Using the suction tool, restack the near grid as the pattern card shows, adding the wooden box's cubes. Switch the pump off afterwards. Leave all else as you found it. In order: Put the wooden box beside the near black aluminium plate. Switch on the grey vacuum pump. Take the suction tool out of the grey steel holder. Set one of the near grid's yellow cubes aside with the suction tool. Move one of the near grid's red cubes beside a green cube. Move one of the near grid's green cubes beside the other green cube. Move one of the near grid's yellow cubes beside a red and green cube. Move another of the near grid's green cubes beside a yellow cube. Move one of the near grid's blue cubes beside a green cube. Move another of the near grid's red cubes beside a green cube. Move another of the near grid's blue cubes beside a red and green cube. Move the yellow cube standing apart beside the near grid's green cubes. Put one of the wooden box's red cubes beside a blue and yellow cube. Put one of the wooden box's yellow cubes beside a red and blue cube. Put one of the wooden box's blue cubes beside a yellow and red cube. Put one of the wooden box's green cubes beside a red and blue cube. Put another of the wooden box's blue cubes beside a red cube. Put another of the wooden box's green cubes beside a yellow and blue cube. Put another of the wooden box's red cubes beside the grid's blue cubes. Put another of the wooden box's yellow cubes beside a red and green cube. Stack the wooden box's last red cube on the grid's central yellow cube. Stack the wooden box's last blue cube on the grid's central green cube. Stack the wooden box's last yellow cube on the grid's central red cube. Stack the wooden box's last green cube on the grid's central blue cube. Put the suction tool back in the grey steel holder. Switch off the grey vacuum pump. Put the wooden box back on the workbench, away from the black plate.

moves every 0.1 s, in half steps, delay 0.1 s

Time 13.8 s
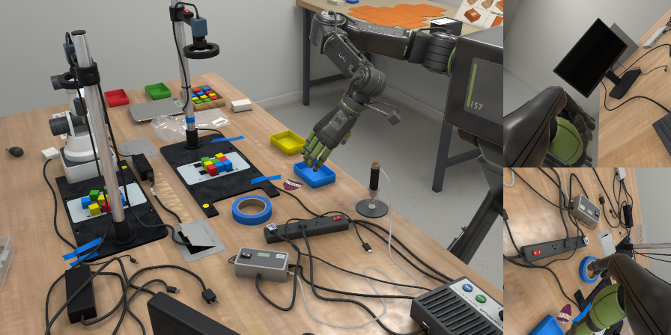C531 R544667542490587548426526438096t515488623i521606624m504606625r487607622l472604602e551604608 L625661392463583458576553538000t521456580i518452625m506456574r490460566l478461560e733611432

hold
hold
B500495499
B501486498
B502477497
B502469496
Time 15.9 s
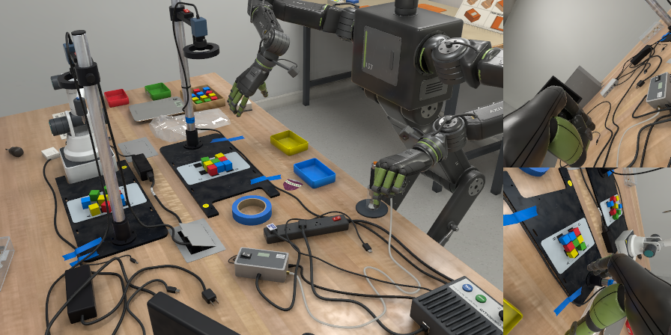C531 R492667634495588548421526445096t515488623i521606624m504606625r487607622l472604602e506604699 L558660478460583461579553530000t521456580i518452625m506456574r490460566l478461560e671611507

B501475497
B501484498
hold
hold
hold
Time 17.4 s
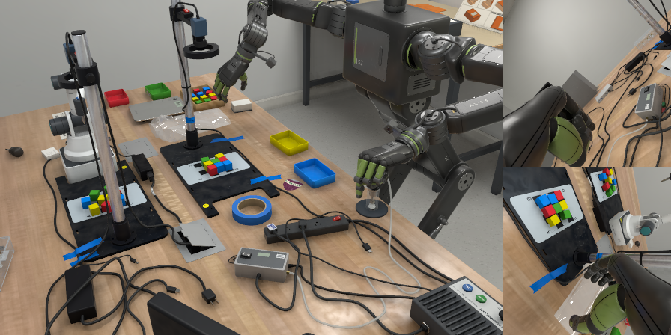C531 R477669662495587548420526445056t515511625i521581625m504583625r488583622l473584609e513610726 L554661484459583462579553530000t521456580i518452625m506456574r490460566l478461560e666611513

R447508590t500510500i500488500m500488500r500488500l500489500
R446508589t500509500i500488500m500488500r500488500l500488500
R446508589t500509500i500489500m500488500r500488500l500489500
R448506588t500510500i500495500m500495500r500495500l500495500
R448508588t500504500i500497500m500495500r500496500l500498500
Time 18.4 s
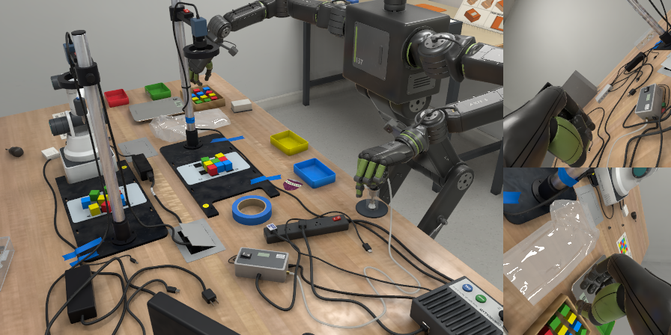C531 R446674711496588548420526446017t515530624i521563625m504563625r488564622l472566609e529616742 L554661485459583462579553530000t521456580i518452625m506456574r490460566l478461560e666611513

R449508587
R447508586
R447508583
R454518575e475496479 Le501500502
R462532564e470498475
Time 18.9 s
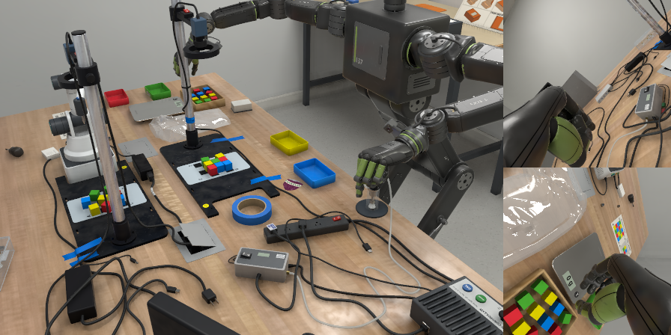C531 R432679734496588548420526446017t515531624i521563626m504562626r488564622l472566609e524616739 L554660485459583462579553530000t521456580i518452625m506456574r490460566l478461560e666611513

R474546544
R487558526
R495554512
R499540503
R502518499
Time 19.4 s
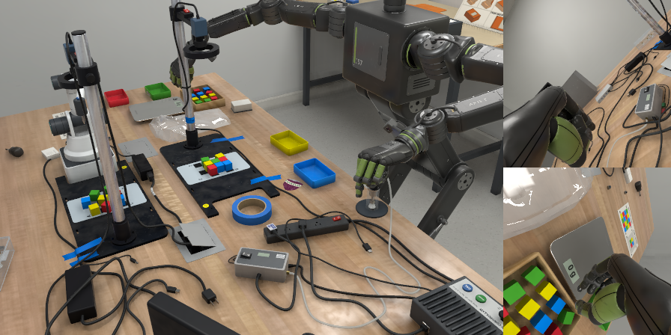C531 R428692742496587548420526446017t515531624i521563626m504562626r488564622l472566609e519620734 L554661485459583462580553530000t521456580i518452625m506456574r490460566l478461560e666611513

hold
R503498501
hold
R502498499
R504502498
R504508500
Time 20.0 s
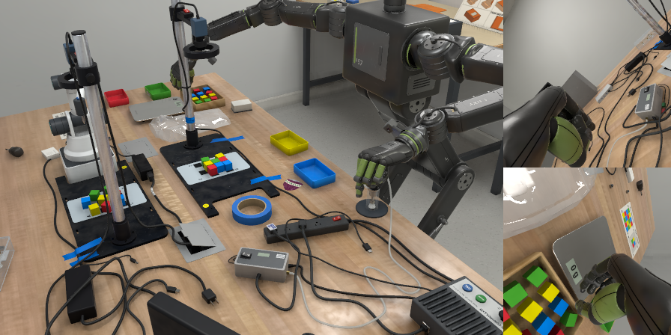C531 R428693741496587548420526446017t515531624i521563626m504562626r488564622l472566609e519620734 L554661485459583462579553530000t521456580i518452625m506456574r490460566l478461560e666611513

R507516501
R509524500498500501500
R510532501
R508532502
R504526500
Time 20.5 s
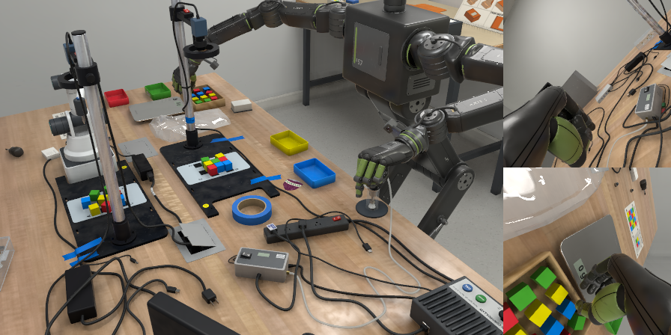C531 R430700742496588548420525446017t515531624i521563626m504562626r488564622l472566609e519623734 L554661485459583462579553530000t521456580i518452625m506456574r490460566l478461560e666611513

R502518499
R502510499
R504504500
R508500502
R512498505
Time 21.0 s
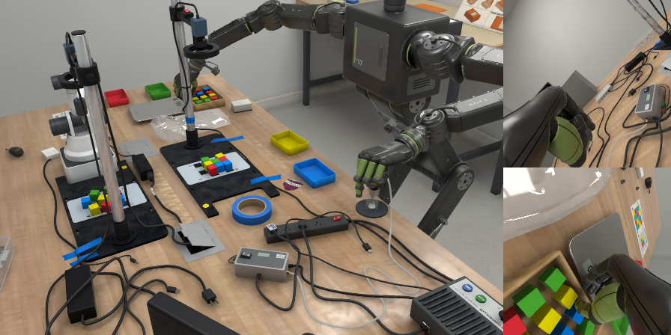C531 R430704742495588548420525446017t515531624i521563626m504562626r488564622l472566609e519624733 L554661485459583462579553530000t521456580i518452625m506456574r490460566l478461560e666611513

R515498508
R516498509
R515498506
R512498505
Ri500499499
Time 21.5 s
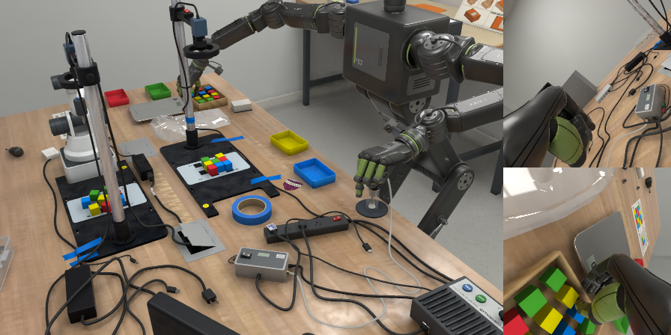C531 R433704743495588548420525446017t515531624i521563626m504562626r488564622l472566609e522623736 L554661485459583462579553530000t521456580i518452625m506456574r490460566l478461560e666611513

hold
R503498501i500498499
hold
Ri500498500
hold
R504496498
hold
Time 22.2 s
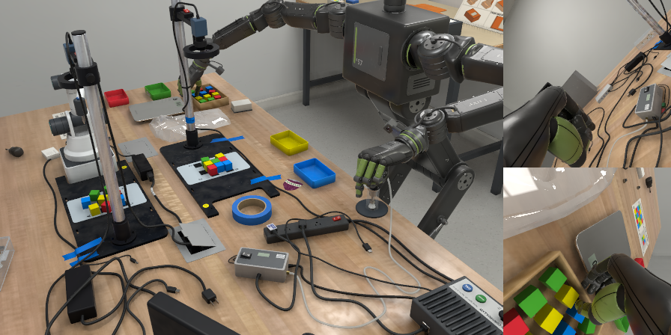C531 R434704743495588548420525446017t515531624i521563625m504562626r488564622l472566609e522623736 L554661485459583462579553530000t521456580i518452625m506456574r490460566l478461560e666611513

hold
R502496499i500498500
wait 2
R499498498500498500500i500498499
R498500496502496499500
R496504497502496499500
R496508497
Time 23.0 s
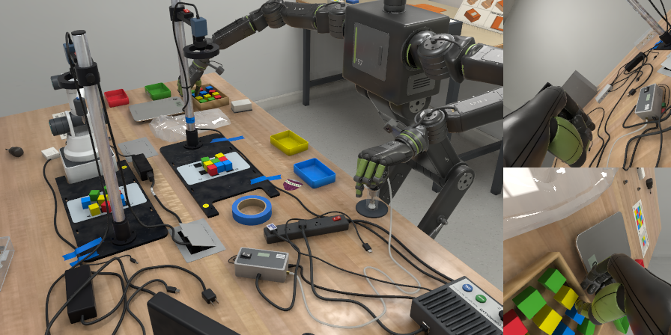C531 R434704743495587548421526445016t515531624i521561625m504562626r488564622l472566609e521623736 L554660485459583462579553530000t521456580i518452625m506456574r490460566l478461560e666611513

R498512496i500501501
R501512497
R503510501i500501500
R501506502
hold
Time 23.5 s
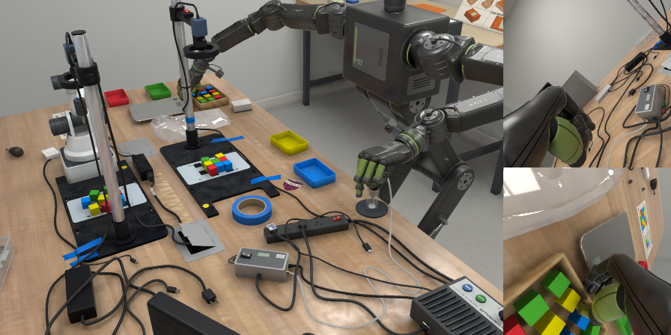C531 R433708743495587548421526444017t515530624i521562625m504562626r488564622l472566609e520625734 L554661485459583462579553530000t521456580i518452625m506456574r490460566l478461560e666611513

hold
hold
R502498499t500505500i500496500m500495500r500494500l500495500
hold
Rt500505500i500496500m500494500r500494500l500495500
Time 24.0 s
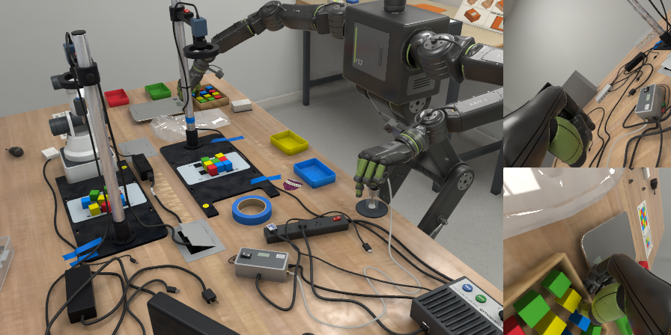C531 R433708743495587548421526444012t515533625i521560625m504560626r487560622l472563609e520625734 L554661485459583462579553530000t521456580i518452625m506456574r490460566l478461560e666611513

Rt500505500i500495500m500494500r500494500l500495500
Rt500505500m500494500r500494500l500495500
Rt500502499i500499499m500499499r500495500l501494500
Rt501512495i499494497m500498498
Rt503524490i499488495m500495497
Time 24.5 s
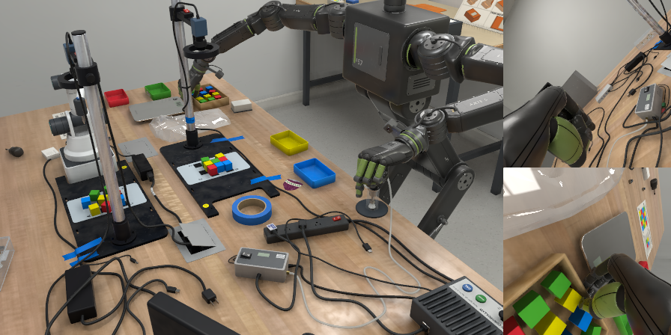C531 R433708743495587548421526444004t515536625i521557625m504554625r487552622l472555609e520625734 L554661485459583462579553530000t521456580i518452625m506456574r490460566l478461560e666611513

Rt504529486i499484494m500493496l500499500
hold
Rt503528487i499483493m501492496r500499500l500499500
Rt502527487
hold
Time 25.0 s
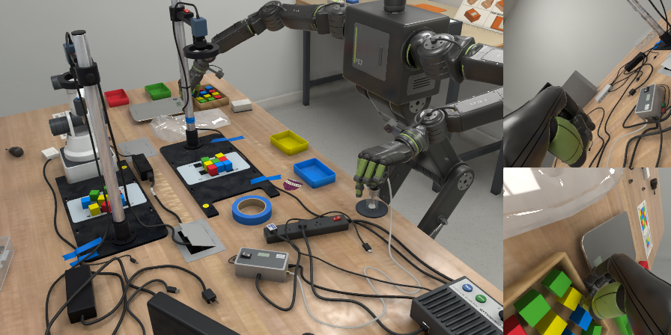C531 R433708743495587548421526444000t516540624i520557625m504553625r487551622l473553609e520625734 L554660485459583462579553530000t521456580i518452625m506456574r490460566l478461560e666611513

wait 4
R499496498
hold
hold
hold
R503486501e501488502
R503472501
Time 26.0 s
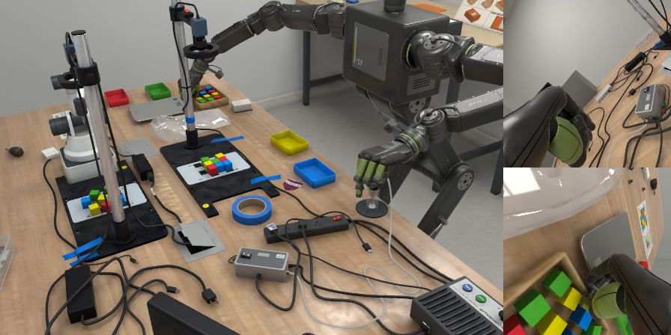C531 R433708743495587548421526444000t516540624i520557625m504553625r487550622l473552609e520624734 L554661485459583462579553530000t521456580i518452625m506456574r490460566l478461560e666611513

R502452499
R502436499
R503420496
R504414491t500528486i500482492m501494497
R512422480499496498500
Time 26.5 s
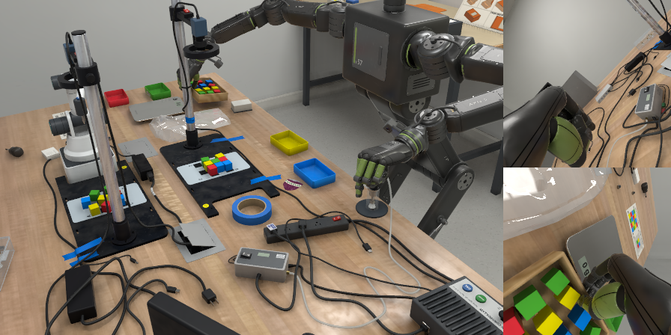C531 R433693742494588548421526444001t517539624i520557625m504553625r487550622l473552609e525619739 L554660485459583462579553530000t521456580i518452625m506456574r490460566l478461560e666611513

R519440464499492498500
R529464445502490499500i497484493r501497498
R538482427502488499500
R544492417502484499500
R545494416500484500500
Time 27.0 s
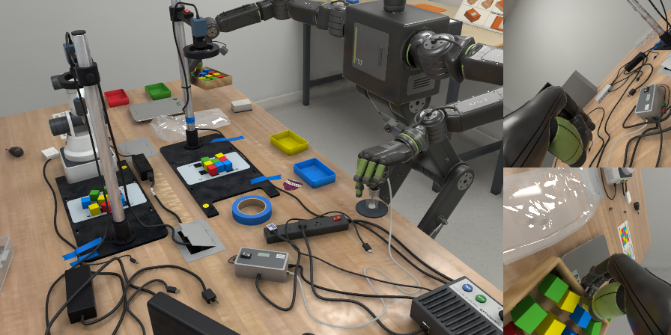C531 R440682728490588547427526437001t517539624i523556625m505554625r488549621l473552609e531618744 L554660485459583462579553530000t521456580i518452625m506456574r490460566l478461560e666611513

R544498414499484498500
R545500416501484497500
R544498414501484497500
R546496413499484498500
R544498414500484500500
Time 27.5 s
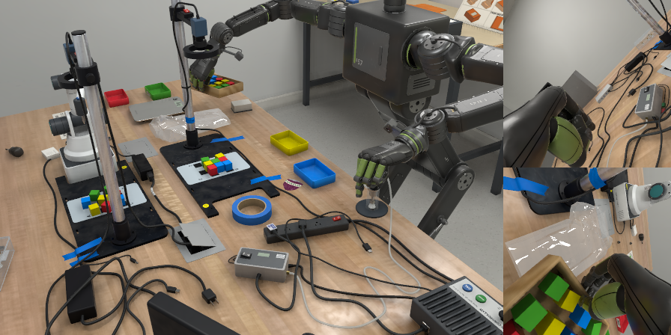C531 R451682704483588545438526426001t517539624i523556625m505554625r488549621l473552609e532619745 L554661485459583462579553530000t521456580i518452625m506456574r490460566l478461560e666611513

R545498416500484500500
R545498416501484497500e478490485 Le501500502
R544498417501484497500e473488480
R544496414500482500500e472490479
R545500416500484500500t499528487
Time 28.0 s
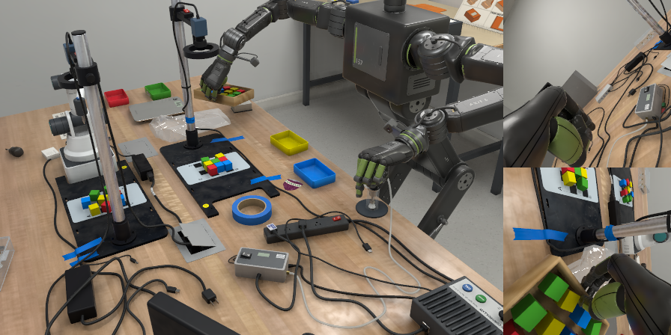C531 R463682681476588542450526417001t517539624i523556625m505554625r488549621l473552609e526617741 L554661485459583462579553530000t521456580i518452625m506456574r490460566l478461560e666611513

R544498414500484500500
R545498416501484497500
R545498416501484497500
R545498416500484500500
R545498419500484500500e455488443
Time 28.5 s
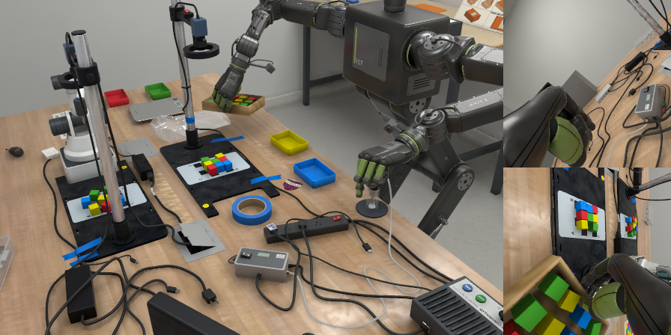C531 R475683657470588537464526411001t516539624i523556625m505554625r488549621l473552609e515616730 L554661485459583462579553530000t521456580i518452625m506456574r490460566l478461560e666611513

R545496419502484499500
R544496417502484499500
R542498422500484500500
R538498432500486500500
R531498444500488500500
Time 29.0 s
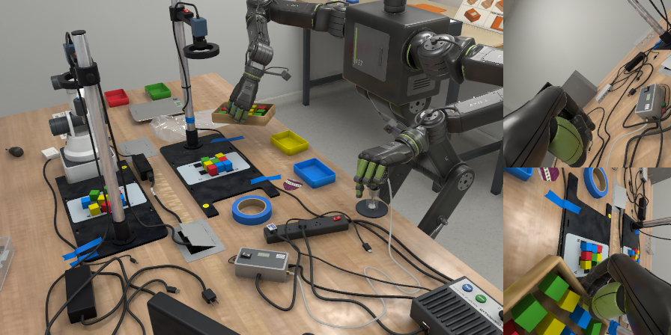C531 R486683634465588533477526406001t516539624i523556625m505553625r488549621l473552609e504614712 L554661484459583462579553530000t521456580i518452625m506456574r490460566l478461560e666611513

R522498461500492500500e482494459
R514496476500494500500t499529486i497483492e489492476
R508496489e494494485
hold
R502498504
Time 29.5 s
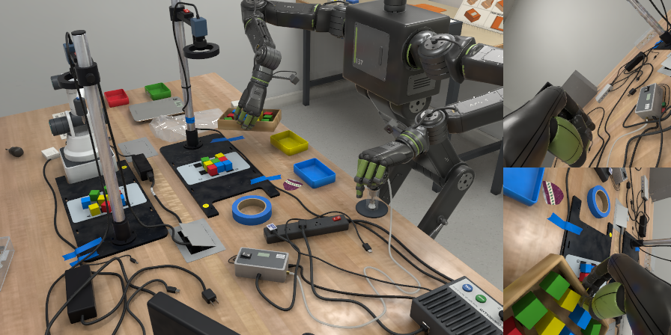C531 R490683625462588530483526405001t516539624i520556625m505553625r488548621l473552609e501613706 L554661484459583462579553530000t521456580i518452625m506456574r490460566l478461560e666611513

hold
hold
hold
hold
R500498504
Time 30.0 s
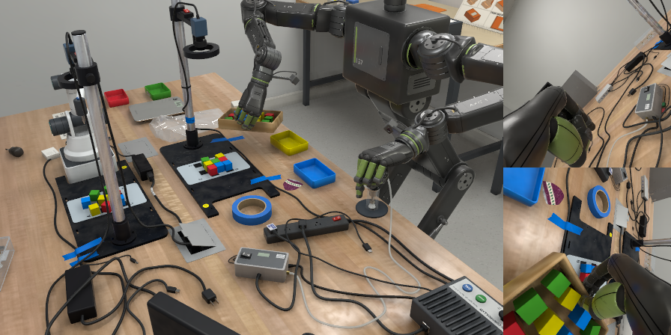C531 R490683625463588530483526405001t516539624i520556625m505553625r488548620l473552609e501613706 L554661484459583462579553530000t521456580i518452625m506456574r490460566l478461560e666611513

hold
hold
R502496504
Rt498528486m500494497
R501496497 L496500502
R502496487502496499500 L486502503
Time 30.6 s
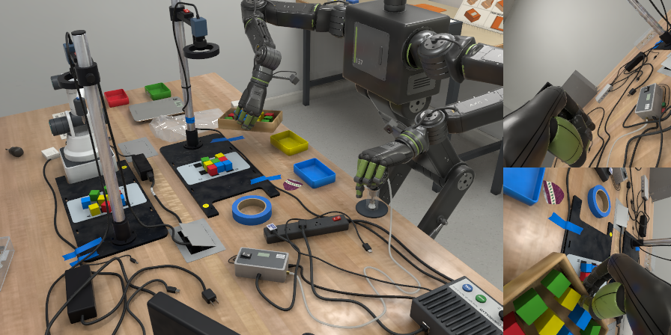C531 R490683625463588530483526405001t515539624i520556625m504553625r488548620l473552609e501613706 L554661484459583462579553530000t521456580i518452625m506456574r490460566l478461560e666611513

R504498473502490499500 L470508503
R507498458500484500500 L454516503
R507498442500478500500 L438524504
R507496430500472500500 L426526506
R508496423500470500500 L417528507
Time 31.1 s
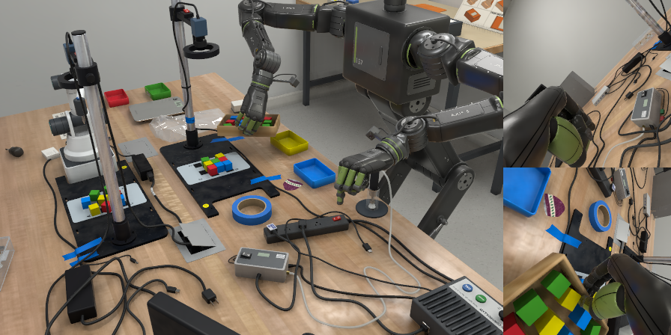C531 R491683611458588524500526403001t515539624i520556625m504553625r488548620l473552609e498613695 L539667485459583462580553530000t521456580i518452625m506456574r490460566l478461560e652620505

R510498422500470500500e490494428 L415528507
R508498423500470500500e493494433 L415528507
R508496423500470500500e496498434 L415528507
R509494420500470500500e499500428 L415528507
R508496423500470500500m500494498r500498499e502502433 L417530507498500501500
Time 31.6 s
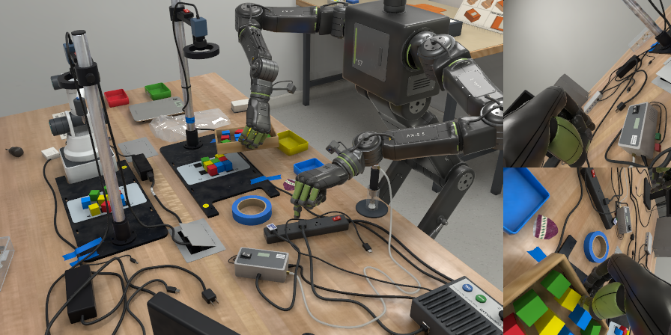C531 R492683588453588511527526408001t515539624i520556625m504553625r488548620l473552609e496613676 L515675486459583462580552530000t521456580i518452625m506456574r490460566l478461560e629633501

R507502425500472500500e505512434 L415530507
R506506431500474500500e508514439 L415528507e411530512
R507516442498476501500e508520448 L420532507
R505530454499482503500e508528452 L430536506
R506546469501488502500 L447542506
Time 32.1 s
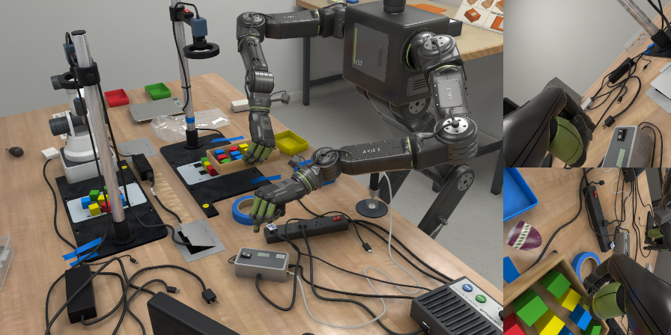C531 R493688569452588500548526416001t515539624i520556625m504553625r488548620l473552609e498618660 L492686487459583462580552530000t521456580i518452625m506456574r490460566l478461560e606642505

R505558484500492500500 L469546506
R503560494 L489544504
R503548501 L498532501
R502534504 L502518504
R502522504e503510494 L502504504
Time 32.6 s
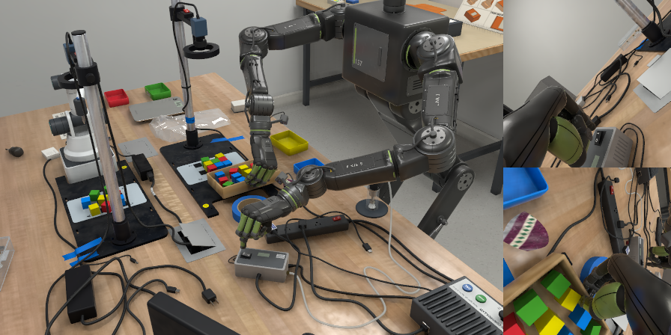C531 R494703566452588498551526418001t515539624i520556625m504553625r488548620l473552609e500627656 L487696487459583462579553530000t521456580i518452625m506456574r490460566l478461560e601649509

R502514504e503506496
R502508504e503508496
R501504502e503504496
R501500502e502500495
hold
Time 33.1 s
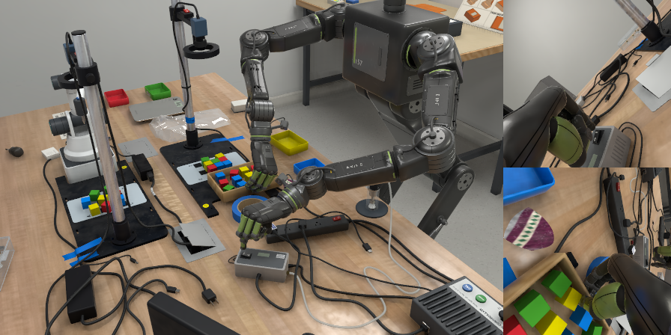C531 R494706566452588498551526418001t514539624i520556625m504553625r488548620l473552609e500628655 L487697487459583462579553530000t521456580i518452625m506456574r490460566l478461560e601649509

hold
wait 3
Rt499527487r501497498
L501494502
hold
hold
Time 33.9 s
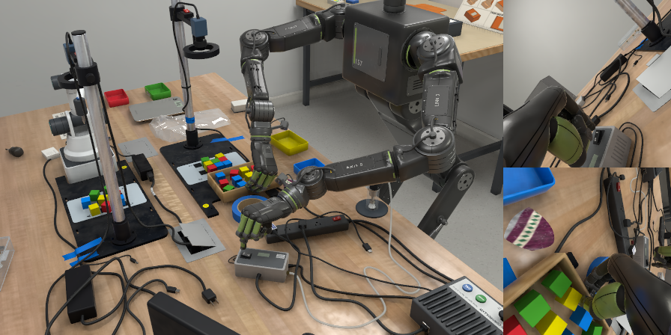C531 R494706566452588498551526418001t514539624i520556625m504553625r488548620l473552609e500628655 L487696487459583462579553530000t521456580i518452625m506456574r490460566l478461560e601649509

L502498504
R502498504498500501500t499521491i501486494m500496498r500498499
Rt499507498i500495499m500499500r500499500
Rt500499500i499501500m500501500r500501500l500501500
Rt500497500i499503500m500503500r500503500l500504500
R501498502t500496500i499505500m500505500r500504500l500506500
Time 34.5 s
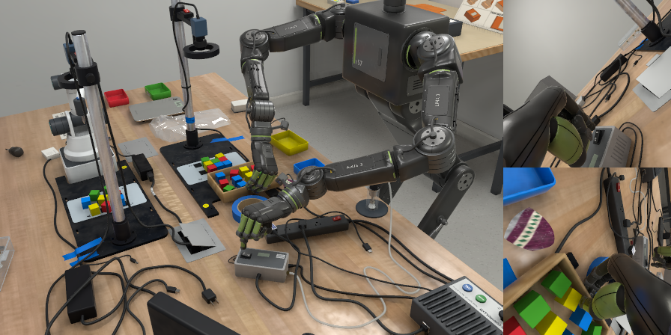C531 R494706567452588498551526418005t515537624i520558625m504555625r488550620l473553609e500629656 L488696487459583462579553530000t521456580i518452625m506456574r490460566l478461560e601649509

Rt500493500i500508500m500509500r500508500l500508500
Rt500495500i501504500m500507500r500509501l499509500
Ri501500500r499509501l500507500
Ri501498500m500501500
hold
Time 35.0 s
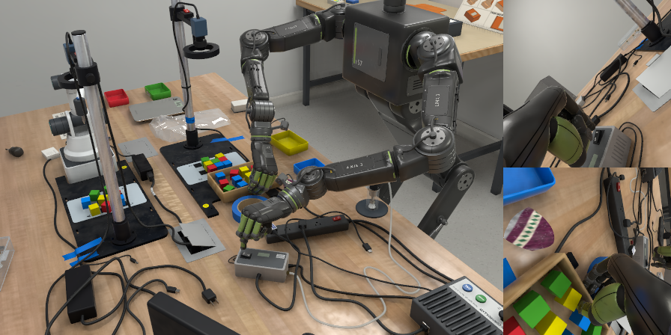C531 R494706566452588498551526418017t515531624i520563625m504563625r488561621l472565609e500629656 L488696487459583462579553530000t521456580i518452625m506456574r490460566l478461560e601649509

hold
R501484502r500501500
R502468504
R502446504
R507428505
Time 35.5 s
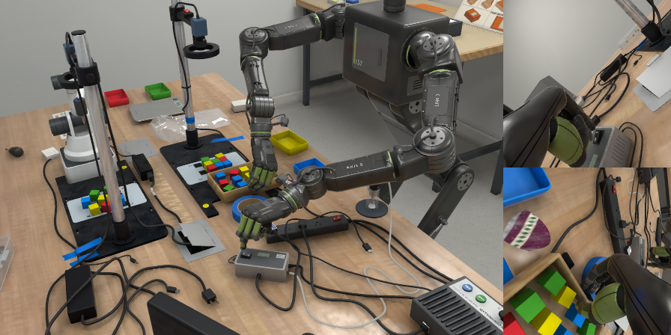C531 R494700566452587498551526418017t515531624i521563625m504563625r487563621l473565609e499625657 L488696487459583462579553530000t521456580i518452625m506456574r490460566l478461560e601649509

R523418508e494448510
R536418512
R543424513
R543432513
R534452511
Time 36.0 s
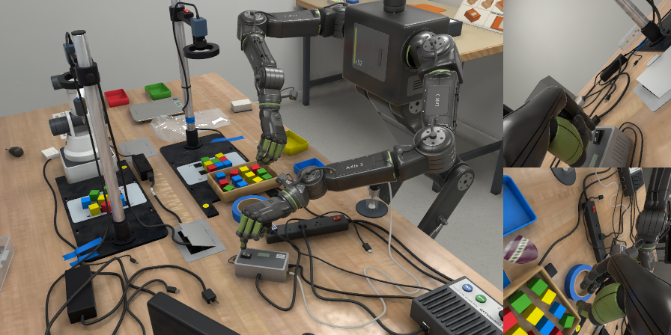C531 R502680568452587497551526418017t515531624i521563625m504563625r487564621l473565609e498614659 L488696487459583462579553530000t521456580i518452625m506456574r490460566l478461560e601649509

R523470508
R512484505
hold
R501498502
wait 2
L499496498500502500500
